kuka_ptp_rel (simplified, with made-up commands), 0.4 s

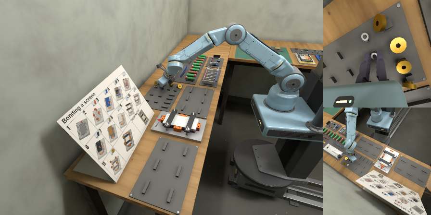R joints 3 50 12 75 -50 43 -134, 764 -1 23, 42 -21 -88, -44 -90 0, 14. Torso joints 425. Base. Camera 582 1012 619, 15 -79 -60, -99 -17 -3

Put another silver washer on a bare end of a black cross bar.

PTP_REL {A1 -1.74, A2 -4.87, A3 1.89, A4 2.00, A5 0.25, A6 3.32, A7 -2.65}
GRIP(9.6)
